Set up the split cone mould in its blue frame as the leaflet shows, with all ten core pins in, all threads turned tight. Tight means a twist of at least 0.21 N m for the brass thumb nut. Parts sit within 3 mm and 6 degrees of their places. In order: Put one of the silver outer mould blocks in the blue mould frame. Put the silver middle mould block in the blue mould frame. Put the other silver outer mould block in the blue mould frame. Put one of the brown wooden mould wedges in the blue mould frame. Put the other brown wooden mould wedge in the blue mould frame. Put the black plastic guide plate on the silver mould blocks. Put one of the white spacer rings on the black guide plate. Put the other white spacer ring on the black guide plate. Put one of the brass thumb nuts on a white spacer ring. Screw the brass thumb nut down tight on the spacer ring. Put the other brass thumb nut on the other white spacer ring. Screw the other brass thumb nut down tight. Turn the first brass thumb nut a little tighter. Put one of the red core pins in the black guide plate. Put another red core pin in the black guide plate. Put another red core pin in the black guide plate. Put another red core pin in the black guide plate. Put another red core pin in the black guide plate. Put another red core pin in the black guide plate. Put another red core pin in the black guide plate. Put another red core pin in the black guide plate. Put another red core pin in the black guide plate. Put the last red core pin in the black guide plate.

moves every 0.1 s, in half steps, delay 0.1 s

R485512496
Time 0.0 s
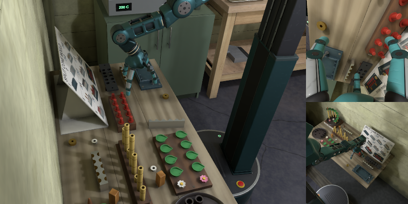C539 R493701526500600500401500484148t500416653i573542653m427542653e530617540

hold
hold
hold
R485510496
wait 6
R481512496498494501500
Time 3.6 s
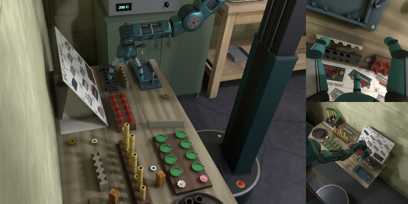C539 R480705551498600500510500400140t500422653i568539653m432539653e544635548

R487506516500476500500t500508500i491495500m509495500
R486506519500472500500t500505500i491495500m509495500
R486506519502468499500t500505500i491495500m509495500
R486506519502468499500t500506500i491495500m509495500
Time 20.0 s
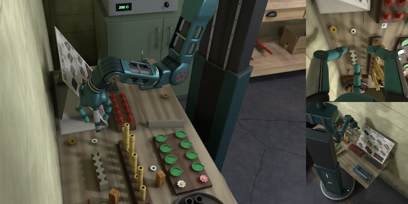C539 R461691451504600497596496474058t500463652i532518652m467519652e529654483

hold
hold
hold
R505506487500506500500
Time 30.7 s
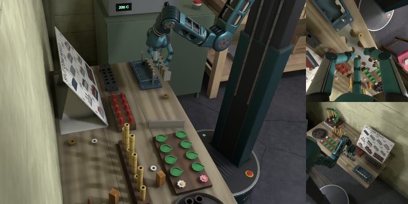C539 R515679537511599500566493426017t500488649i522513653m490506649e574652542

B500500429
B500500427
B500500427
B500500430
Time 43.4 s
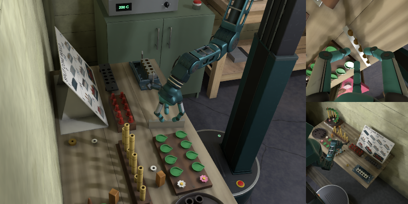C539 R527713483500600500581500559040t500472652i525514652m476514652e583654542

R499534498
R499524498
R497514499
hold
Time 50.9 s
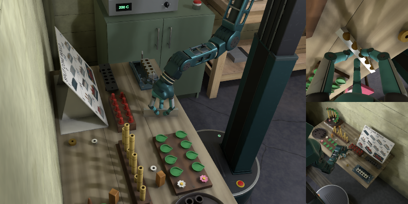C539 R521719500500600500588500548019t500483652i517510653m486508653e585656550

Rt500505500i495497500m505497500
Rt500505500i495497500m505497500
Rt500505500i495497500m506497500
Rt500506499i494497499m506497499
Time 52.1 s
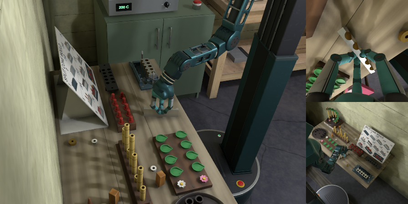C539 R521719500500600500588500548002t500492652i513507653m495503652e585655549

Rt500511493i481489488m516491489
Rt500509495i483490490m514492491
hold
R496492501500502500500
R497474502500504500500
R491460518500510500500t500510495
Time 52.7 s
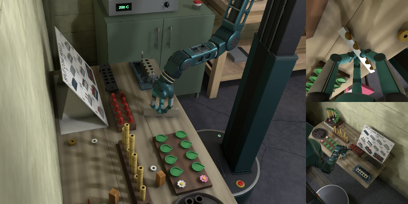C539 R521716500500600500589500546003t500492652i513507654m495503652e586656550

R482458544501520497500
R474464561501530494500t500511494i481489489m516491490
R471474571504534495500t500512493i479488487m517490488
R469480575504536495500t500514492i478487486m519489487
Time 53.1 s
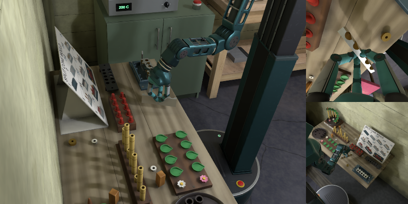C539 R517708513503600501596497528003t500492652i513507654m495503652e585656552

R469482575504538495500m519489486
R469480575505538497500
R470480577507536495500
R470480577507536495500
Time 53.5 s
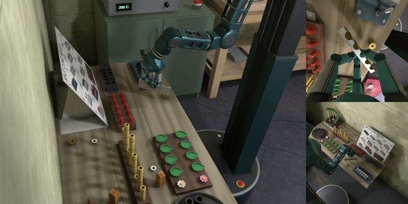C539 R511703530507600502600493499002t500492652i513507654m495503652e582655554

R469482575505536497500
R469482575505536497500
R469480575507538495500
R471480574507536495500
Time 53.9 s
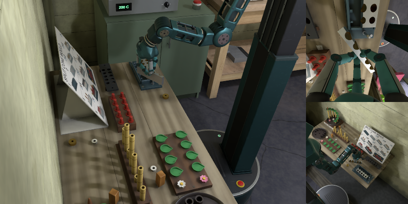C539 R505698547510599503595491471002t500492652i513507654m495503652e576654555

R471482574507536495500
R470482577509536496500
R470480577509536496500
R469494575508536497500
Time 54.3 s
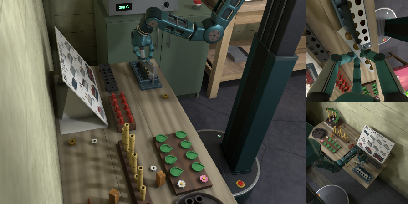C539 R499693564514599504583490445002t500492652i513507654m495503652e567651558

R470518572508534497500
R475542556508528497500
R488560528504516499500
R495560506
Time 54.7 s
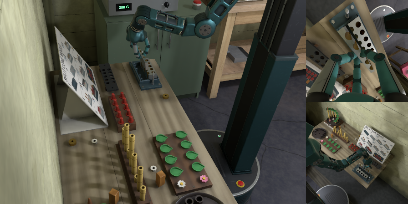C539 R495701576517598505570491429002t500493652i513507654m495503652e561648561

R497548499
R496530498500500500500
R496516498
R496506498
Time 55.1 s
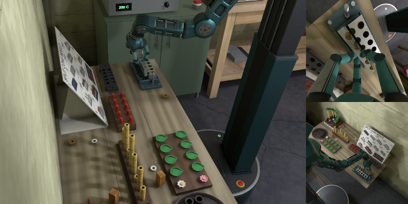C539 R495708576517598505569491429002t500493652i513507654m495503652e561648561

hold
hold
R500514500508500497500
R503526501512502496500
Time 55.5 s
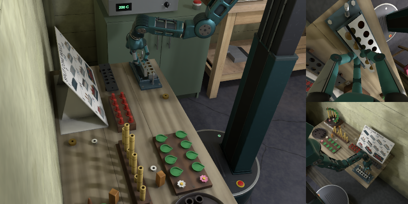C539 R495708576518598507569493428002t500493652i513507654m495503652e561648560

R500526500
R499520498
R498514497502500499500
R501512494
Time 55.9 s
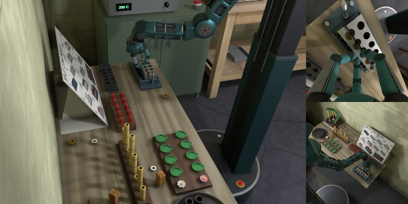C539 R496712576519598510569494428002t500493652i513507654m495503652e560648559

R499512496
R499516498497500499500
R497516502493500497500
R498514504491500497500
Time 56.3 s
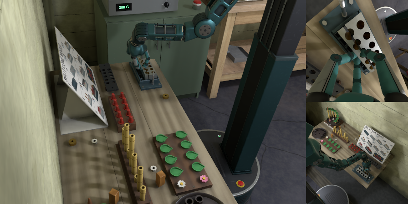C539 R496715576520598509569492428002t500493652i513507654m495503652e560648560

R498512504492500498500
R499512503494500499500
hold
R498506501
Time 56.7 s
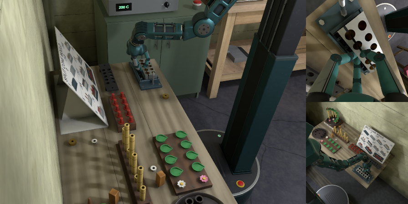C539 R496716576521598504569489428002t500493652i513507654m495503652e560647561

hold
hold
Ri504502499
hold
Ri504502499
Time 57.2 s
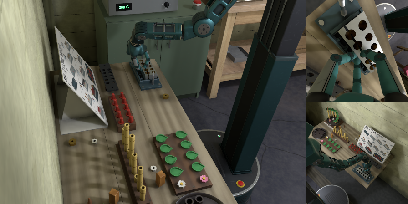C539 R496716576520598504569489428003t500493652i515508653m495503652e559647561

Ri502501500
hold
hold
hold
hold
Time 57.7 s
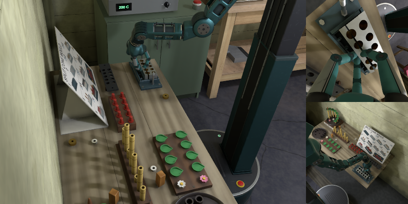C539 R496716576520598504569489428003t500493652i515509652m495503652e559647561

hold
R500490500
R500476500
R497470499
R494472499
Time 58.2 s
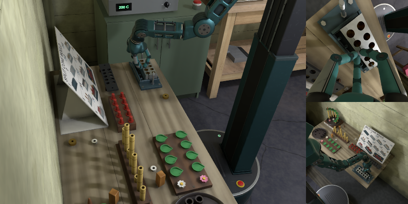C539 R497711576520598504569489428004t500493652i516509653m496503652e560648561

R494484499
hold
hold
hold
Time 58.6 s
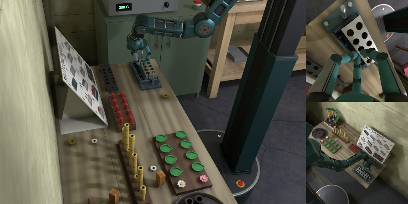C539 R496709576521598504569489428004t500493652i516509653m496503652e560648561

hold
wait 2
R494506499
hold
hold
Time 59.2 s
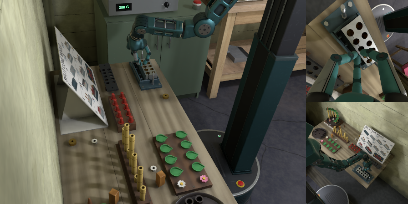C539 R496709576521598504569489428004t500493652i516509653m496503652e560648561

hold
R497484499t500490501i498499500m490506501
R497462499t500484501i503502500m484509501
R497442499t500482501i508505500m480511502
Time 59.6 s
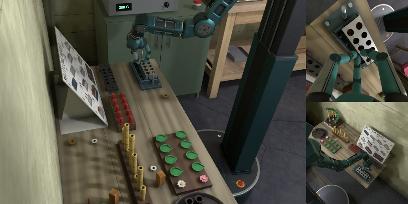C539 R496704576520598504569489428014t500485652i516509653m490506652e560648561

R497430499t500484500i510506500m483510501
R497430499m490506500
R497438499
R496452501t500499501m499500500
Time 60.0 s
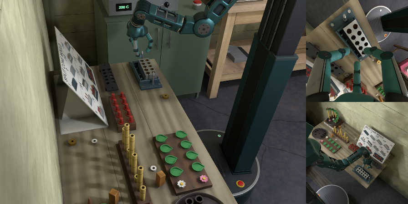C539 R496689576520598504569489428044t500469652i526515653m473515653e559647561

R496470501
R496488501t500501500
hold
hold
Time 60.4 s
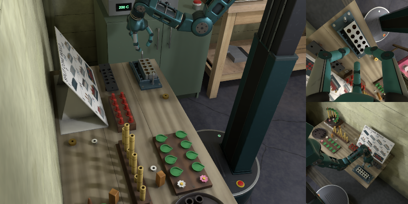C539 R496684576521598504569489428044t500470652i526515653m474515653e557646561

hold
B500500501
B500500507
B500500518
B500500532
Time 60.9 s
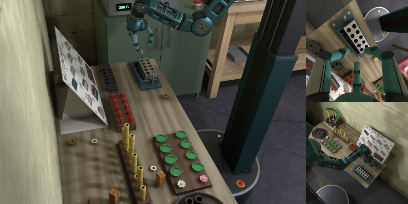C539 R496684574520598505570489430044t500470652i526515653m474515653e557646560

R497502495 B500500545
B500500555
B500500563
B500500569
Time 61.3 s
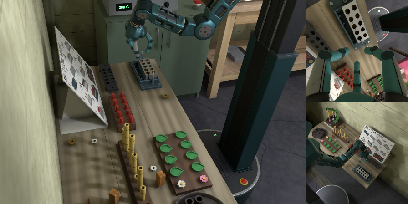C539 R496684553519598508581489442044t500470652i526515653m474515653e559646549

B500500573
B500500574
B500500573
R499504498 B501500571
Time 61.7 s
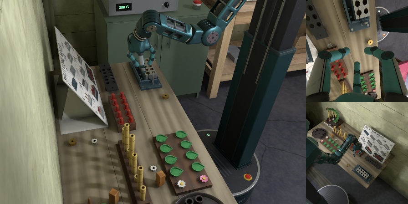C539 R502684526517598512591489461044t500470652i526515653m474515653e564646537

B501500567
B500500557
B500500546
R496504501 B500500535
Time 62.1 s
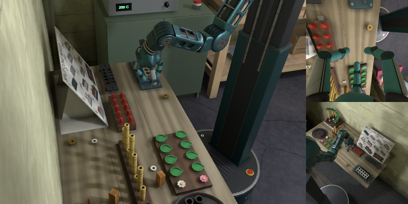C539 R511684505515598515597489478044t500470652i526515653m474515653e570646527

B499500522
B500500509
R496502501 B505500501
B514500499
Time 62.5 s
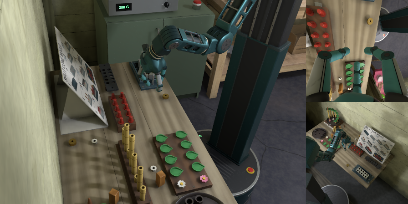C539 R513684501514598516598489483044t500470652i526515653m474515653e571646524

B526500499
B537500500
B546500500
B554500501
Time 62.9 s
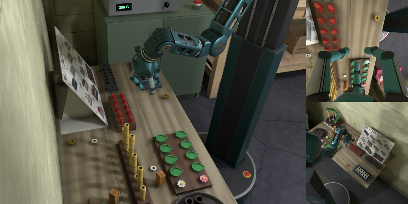C539 R502684490514598515598489482044t500470652i526515653m474515653e560646514

B560500501
B563500501
B564500500
B564500500
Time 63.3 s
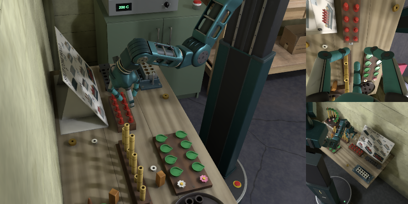C539 R482684470514598516598489483044t500470652i526515653m474515653e541646494

B563500500
B560500501
B552500500
B543500500
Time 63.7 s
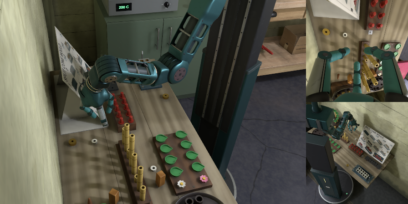C539 R462685449515598516598488483044t500470652i526515653m474515653e524648477

R517492515 B533500500
B523500501
B512500501
hold
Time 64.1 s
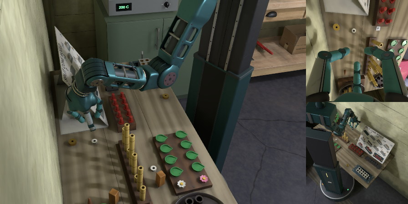C539 R456685442514598516598489483044t500470652i526515653m474515653e517648469

hold
hold
hold
hold
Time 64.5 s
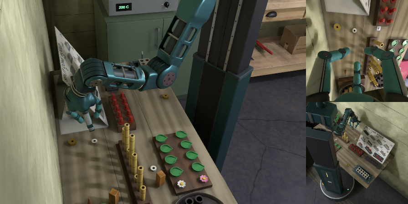C539 R457684444514598516598489483044t500470652i526515653m474515653e517648469

hold
hold
hold
hold
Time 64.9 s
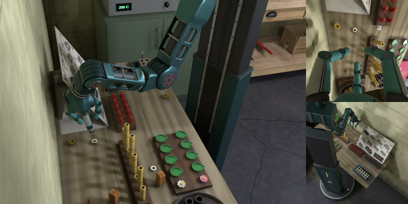C539 R456684443514598516598489483044t500470652i526515653m474515653e517648469

hold
R507506483498496501500
R514514464497490499500
R523520450494482499500
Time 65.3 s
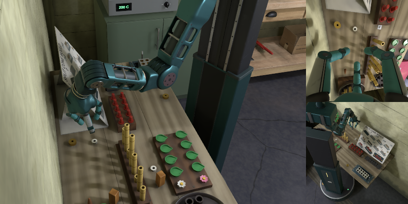C539 R457686439514598515598488487044t500470652i526515653m474515653e518648468

R532520441491476501500
R539522437490472502500
R541522433488468504500
R540524431488466504500
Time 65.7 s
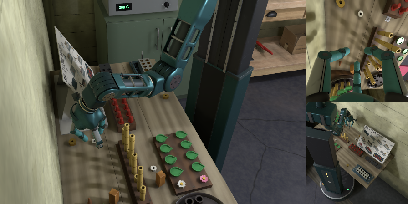C539 R465690425509599511599490508044t500470652i526515653m474515653e523649467

R540526431490468502500
R540526431491468504500
R540524431491468504500
R540522431491468504500
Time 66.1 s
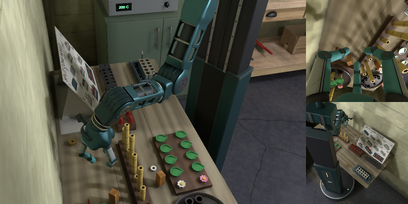C539 R473696409505600506594493534044t500470652i526515653m474515653e528650464

R538522432491468504500
R534522440491474504500
R527522452493480505500
R518524473495486503500
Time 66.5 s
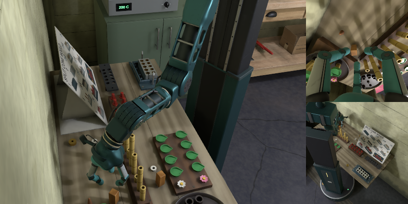C539 R480701395501600502585499552044t500470652i526515653m474515653e530649461

R511524488497490502500
hold
R503504501
hold
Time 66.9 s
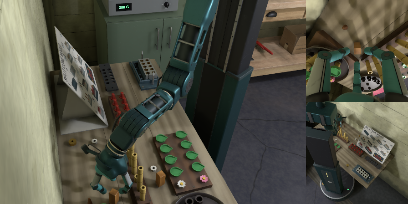C539 R481704393500600500583500556044t500470652i526515653m474515653e531649461

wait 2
R502500503
R503498505
R506498508
R506498508
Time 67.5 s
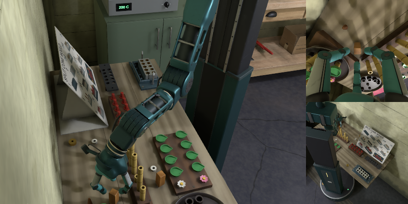C539 R481704393500600500583500556044t500470652i526515653m474515653e531650462

hold
hold
R503514501
R503528501
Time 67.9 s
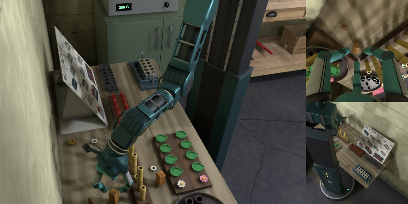C539 R482704394500600500583500556044t500470652i526515653m474515653e531650462

R503536501
R501536502
R501530502
R502520503
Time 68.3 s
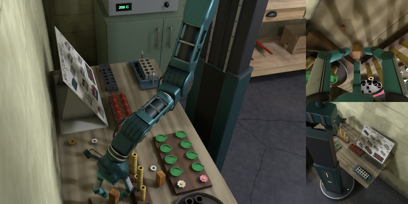C539 R482712393500600500583500556044t500470652i526515653m474515653e531650462

R502510503
hold
hold
hold
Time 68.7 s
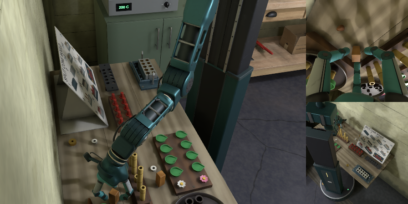C539 R482714394500600500583500556044t500470652i526515653m474515653e531650462

Rt500505500i495497500m505497500
hold
Rt500505500i495497500m505497500
Rt500505500i495497500m505497500
Rt500505500i495497500m505497500
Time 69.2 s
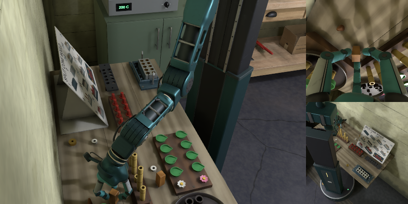C539 R482714394500600500583500556031t500476652i520512653m480512653e531650462

Rt500505500i495497500m505497500
Rt500505500i495497500m505497500
Rt500502499i496498498m503498498
Rt500506497i491495495m508495495
Rt500510495i486492492m513493493
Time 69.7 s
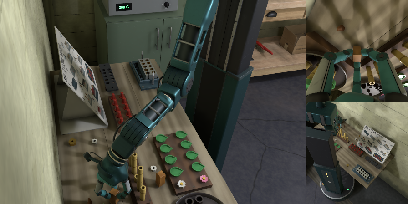C539 R482713394500600500583500556024t500479653i517510653m483510653e531650462

Rt500512494i486492492m513492493
Rt500511495m512493494
Ri487492493
hold
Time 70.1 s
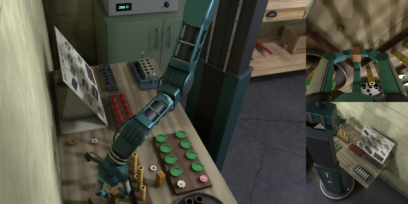C539 R482714394500600500583500556021t500480652i516509652m484509652e531650462

Ri487492493
R502488503
R502470503
R502448503
R502426503
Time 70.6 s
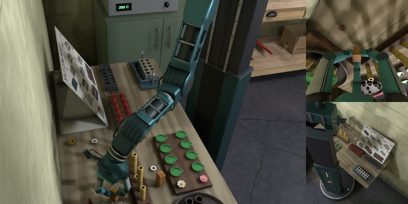C539 R482707394500600500583500556021t500480652i516509652m484509652e532650462

R502410503
R502400503
R502398506502506499500
R503398515502516499500
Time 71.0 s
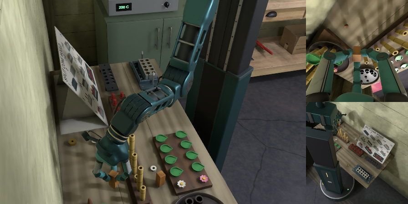C539 R482686394500600500584500554021t500480652i516509652m484509652e530649460

R503402529500522500500i488491493m511493494
R506412547500526500500i488491493m511493494
R508430568502532499500i488491493m511492494
R508452582502536499500i488491493m511492494
